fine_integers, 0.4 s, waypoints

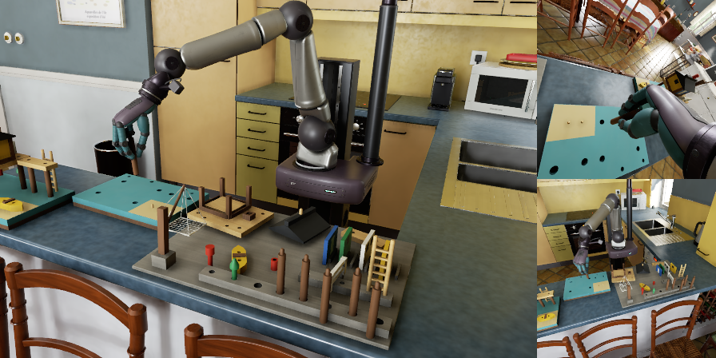R 523 -321 157, 0 0 -100, 85 -52 0, 4, tips 15 36 124, 24 54 125, 7 56 126, -10 43 56, -22 42 51. Base. Camera 1315 393 496, -85 -37 -36, -41 91 3
52349,-32081,15745,-27359,-15347,-3,423,1545,3594,12406,2367,5435,12487,685,5597,12590,-1037,4300,5572,-2188,4161,5075,0,0,0

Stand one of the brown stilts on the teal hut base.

52845,-42840,13245,-28553,-13094,-24,0,1545,5194,11806,2274,4909,12228,531,4705,12115,-1060,4333,5552,-2146,4157,5070,-18,0,-1
